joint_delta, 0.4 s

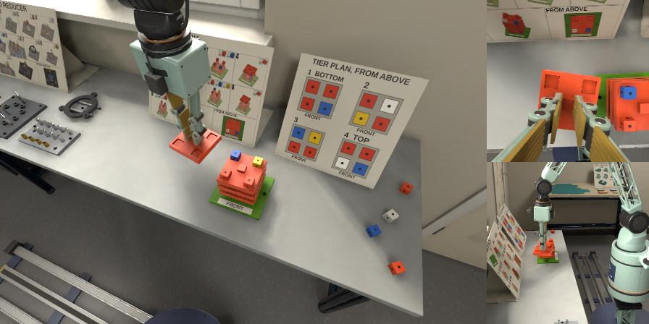R joints -8 20 127 2 32 17, 586 89 160, 1 2 -100, -18 -98 -2, 19. Torso joints 28. Camera 247 -213 619, 53 26 -81, 38 -92 -4

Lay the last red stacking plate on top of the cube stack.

R587471512477520365492
